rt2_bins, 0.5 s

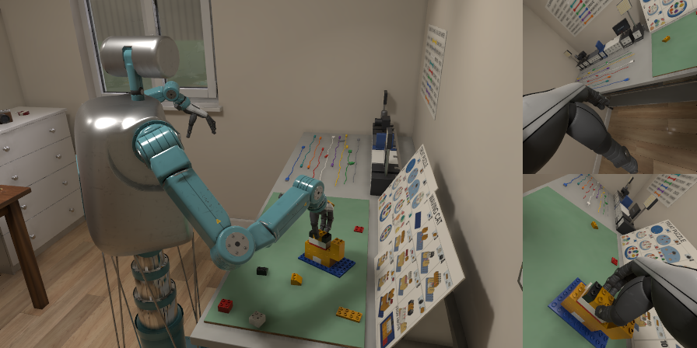R 494 -291 121, 0 1 -100, 90 43 0, 26, tips 15 26 124, 23 67 125, 7 66 125. L 350 446 276, 0 0 -100, -100 0 0, 96, tips 15 12 123, 21 -106 124, 4 -106 125. Base. Camera -122 -1202 781, 38 84 -39, 90 -43 -3

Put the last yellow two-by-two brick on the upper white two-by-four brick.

0 129 128 130 128 128 128 172 126 105 135 129 141 131 129 141 132 128 128 128 128 128 128 0 128 128 128 128 128 128 128 128 128 128 128 128
